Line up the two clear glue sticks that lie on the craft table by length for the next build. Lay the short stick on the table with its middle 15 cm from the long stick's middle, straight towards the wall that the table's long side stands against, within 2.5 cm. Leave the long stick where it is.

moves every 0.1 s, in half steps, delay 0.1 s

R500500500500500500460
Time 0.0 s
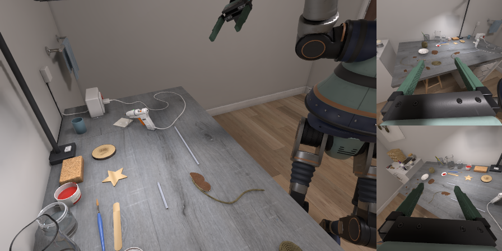C534 R525531412458543420428538558080e577471404 L630557305403525501497485599080e719599334

R493514489504494502460
R479534471507488507460
R467552456513480510464
R462566445517476510500
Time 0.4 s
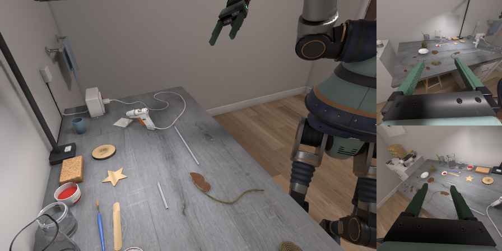C534 R521538406464546419421531553050e573472403 L630557305403525501497485599080e719599334

R461570441517474512500
R459572441516474514500
R456572443516474514500
R456570443517474512500
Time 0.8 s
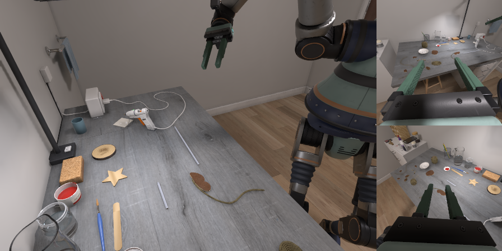C534 R512553393475554420410517539032e563479398 L630557305403525501497485599080e719599334

R458568443519474512500
R456570443518474514500
R456570443516474514500
R456572443516474514500
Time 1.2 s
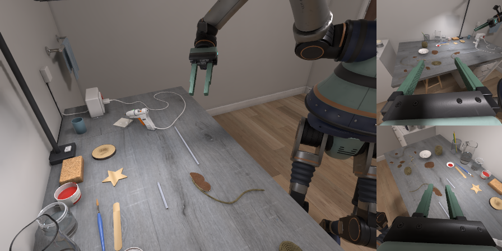C534 R502569380486563423402504521032e554488391 L630557305403525501497485599080e719599334

R456570444518474514500
R456570445518474514500
R456570443517474512500
R456572443517474512500
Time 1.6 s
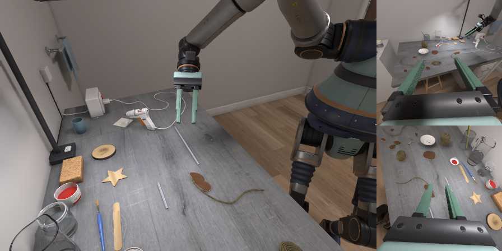C534 R493585368495571430400493500032e547500384 L630557305403525501497485599080e719599334

R456570445518474514500
R456568446518474514500
R456568446518474514500
R456568446516474514500
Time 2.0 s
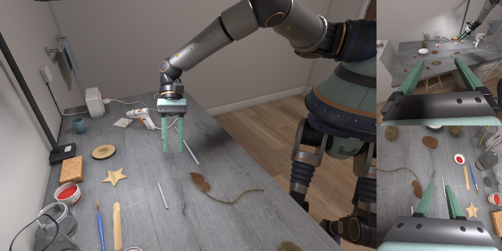C534 R483601355501580441404485478032e542516378 L630557305403525501497485599080e719599334

R459560451515478512500
R466550460513482510500
R479530475509488507500
R491512489
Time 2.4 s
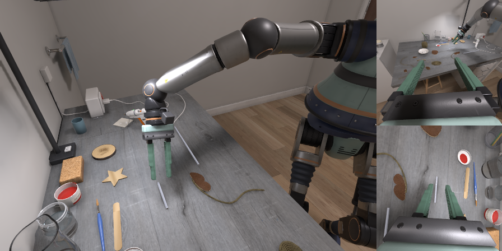C534 R477611347504585448409482463032e539528377 L630557305403525501497485599080e719599334

hold
hold
hold
R500506500 L500506500
R500518500e498516502 L500518500e500518500
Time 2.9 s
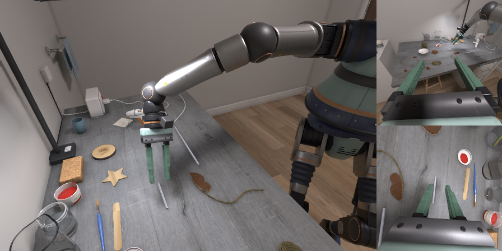C534 R476612346503586449409481463032e538530377 L630557305403525501497485599080e719599335

R500536502e498534502 L500536500e500536500
R500546502e498546502 L500546500e500546502
R500550500e498548502 L500550500e501546506
R500546500e498546500 L500546500e502544504
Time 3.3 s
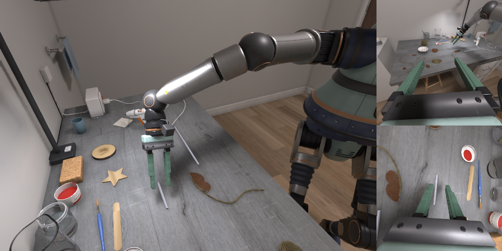C534 R476620346503586449409481463032e538539377 L630566305403525501497485599080e719609336

R500538500e500540500 L500538500e500538498
R500526498e502530498 L500524500e497532488
hold
hold
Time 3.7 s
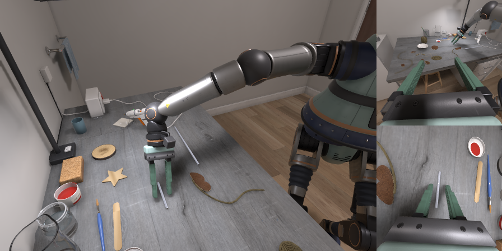C534 R476627346503586449409481463032e538546377 L630573305403525501497485599080e719615334

hold
L500504500
hold
R500504500500500500469
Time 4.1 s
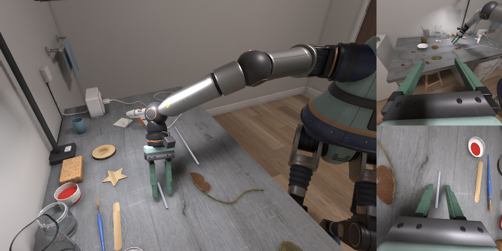C534 R476627346503586449409481463032e538545377 L630573305403525501497485599080e719615335

hold
hold
hold
hold
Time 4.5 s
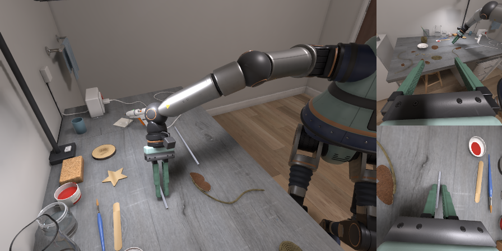C534 R476628346503586449409481463007e538546377 L630573305403525501497485599080e719615335

hold
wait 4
R500496500
R500482500
R500470504
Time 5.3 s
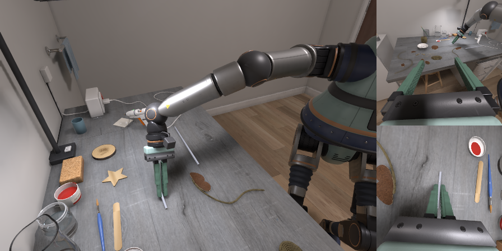C534 R476627347503586449409481463006e539545377 L630573305403525501497485599080e719615335

R496464514
R494468517
R495482511
hold
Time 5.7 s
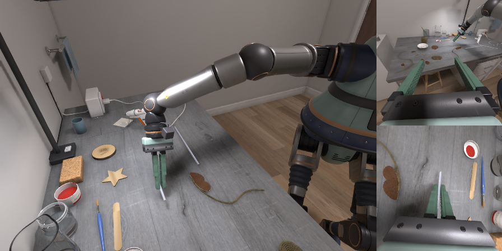C534 R475620349503586449409481463006e539541378 L630573305403525501497485599080e719615335

hold
hold
R488494531
R477490562
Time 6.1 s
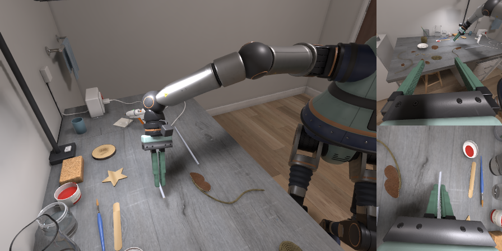C534 R474619352503586449409481463006e538541380 L630573305403525501497485599080e719615335

R471490579
R468492585
R465494589
R468500587
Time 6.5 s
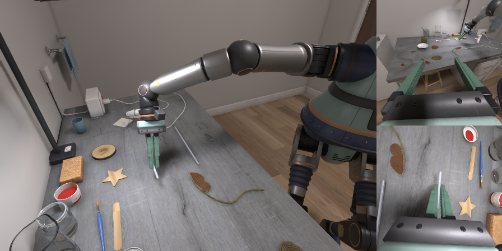C534 R467617370503586449409481463006e531542391 L630573305403525501497485599080e719615335

R468508587500502500500
R468516587
R471526571
R477536558
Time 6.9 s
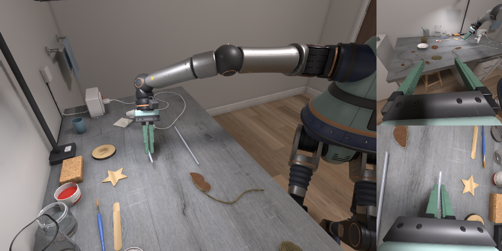C534 R460621388503586449409481463006e525549405 L630573305403525501497485599080e719615335

R486534535
R492530517
R497522506
R500514502
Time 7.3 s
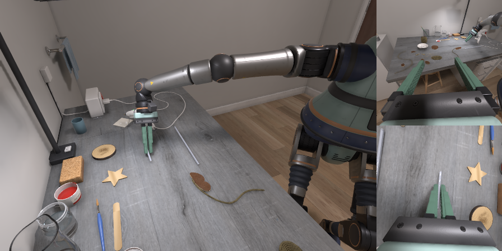C534 R458627393503586449409481463006e524556411 L630573305403525501497485599080e719615335

R500506500
hold
hold
R500502500500500500522
hold
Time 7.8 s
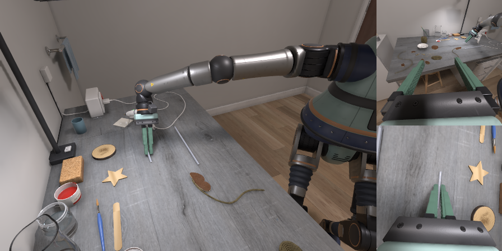C534 R458628393503586449409481464006e524557412 L630573305403525501497485599080e719615335

hold
hold
hold
hold
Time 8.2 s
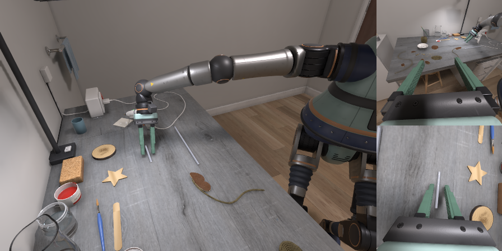C534 R457627393502585448409480464027e524557412 L630573305403525501497485599080e719615335

R504492502
R505468505
R511440505
R521422513
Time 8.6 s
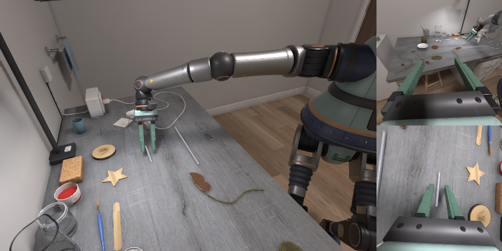C534 R459621394502586448409481464028e524550409 L630573305403525501497485599080e719615335

R528418521
R531434526
R526456521
R513480510
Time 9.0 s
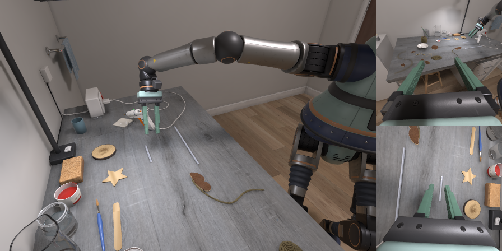C534 R464607398502586448409480464028e527538405 L630573305403525501497485599080e719615335

hold
hold
hold
hold
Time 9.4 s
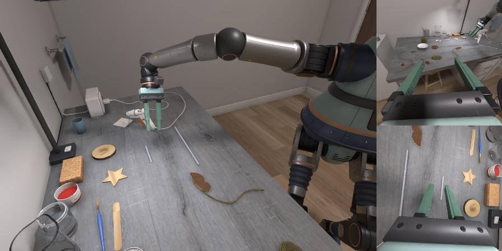C534 R465605399502586449409481464028e527536405 L630573305403525501497485599080e719615335

hold
hold
hold
hold
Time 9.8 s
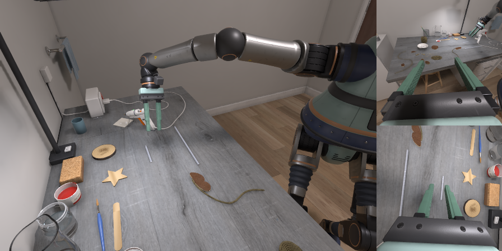C534 R465605399502586449409481464028e527536405 L630573305403525501497485599080e719615335

done
